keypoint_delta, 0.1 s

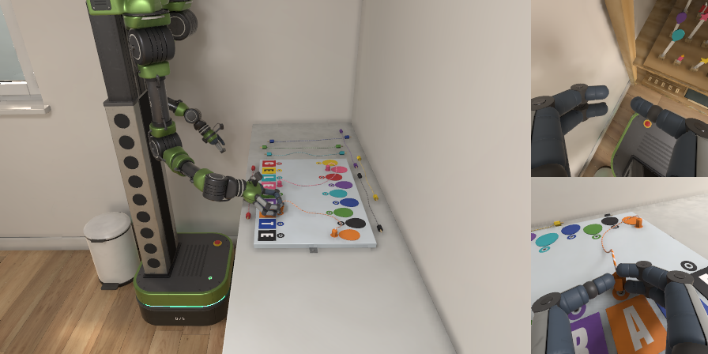R 39 724 1063, 88 34 -34, -35 -3 -94, 6, tips 0 -14 128, 12 5 131, -12 13 130. L -236 845 1789, 47 78 41, 38 25 -89, 25, tips 0 22 129, 12 -20 130, -12 -21 130. Base. Camera 1629, -1 50 87, 100 3 0

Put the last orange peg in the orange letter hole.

R499503500499500495503501506t500503499i500498498m500498499 L500500500502501496498499504t500500500m500500500 B500500500
